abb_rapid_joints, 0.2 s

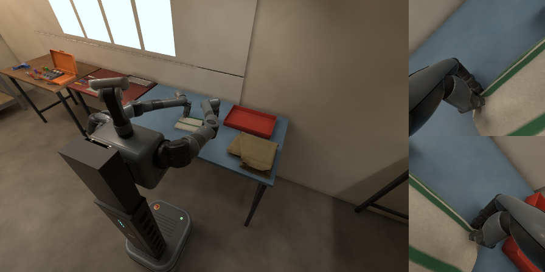R joints 70 23 -67 42 68 -60 24, 741 -124 18, -28 -4 -96, 94 17 -28, 4, tips 16 33 124, 24 52 125, 6 54 125, -13 48 121. L joints 68 24 -66 51 60 -64 41, 727 100 18, -28 0 -96, -96 2 28, 3, tips 16 -31 124, 24 -49 125, 6 -51 125, -13 -48 121. Torso joints 621. Base. Camera -324 -508 965, 66 28 -70, 40 -92 1
T_ROB_R: MoveAbsJ [70.3,22.8,-67.1,41.8,68.3,-60.2,23.9], vmax, fine, tool0;
T_ROB_R: g_MoveTo 3.5;
T_ROB_R: Set_thumb [16.3,32.7,123.8];
T_ROB_R: Set_index [23.9,51.6,125.1];
T_ROB_R: Set_middle [5.6,53.9,124.9];
T_ROB_R: Set_ring [-12.7,48.4,121.0];
T_ROB_L: MoveAbsJ [67.6,23.9,-65.7,50.6,60.1,-64.3,40.5], vmax, fine, tool0;
T_ROB_L: g_MoveTo 2.8;
T_ROB_L: Set_thumb [16.1,-30.7,124.0];
T_ROB_L: Set_index [23.7,-49.3,124.6];
T_ROB_L: Set_middle [5.6,-50.7,125.1];
T_ROB_L: Set_ring [-12.6,-47.6,121.0];
Set_torso [620.9];
Set_base [0.0,0.0,0.0];

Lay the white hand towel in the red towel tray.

T_ROB_R: MoveAbsJ [70.2,22.6,-67.1,41.3,68.5,-60.2,23.5], vmax, fine, tool0;
T_ROB_R: g_MoveTo 0.1;
T_ROB_R: Set_thumb [20.4,64.9,109.7];
T_ROB_R: Set_index [22.0,33.4,116.9];
T_ROB_R: Set_middle [5.6,43.7,119.8];
T_ROB_R: Set_ring [-12.3,47.8,120.7];
T_ROB_L: MoveAbsJ [67.5,23.8,-65.7,50.3,60.1,-64.4,40.3], vmax, fine, tool0;
T_ROB_L: g_MoveTo 0.0;
T_ROB_L: Set_thumb [21.1,-64.9,109.9];
T_ROB_L: Set_index [22.7,-32.2,116.7];
T_ROB_L: Set_middle [5.6,-40.5,119.8];
T_ROB_L: Set_ring [-12.6,-47.8,120.7];
